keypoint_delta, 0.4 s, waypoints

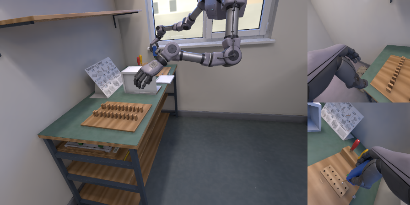R -32 383 1933, 1 100 -4, -100 1 -8, 35, tips 15 20 124, 22 69 125, 5 70 125, -13 67 123, -32 64 110. L -94 323 839, -42 90 14, 72 24 65, 65, tips 15 -6 124, 24 -87 125, 5 -87 125, -14 -86 122, -36 -87 109. Base. Camera 1417, -5 47 88, 99 11 0

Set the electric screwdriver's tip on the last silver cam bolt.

R502501489483500510512500512t504539486i499479493m500485494r498495498l500500500 L500500500497499497503501503t500500500i500500500m500500500r500500500l499500499 B500500500
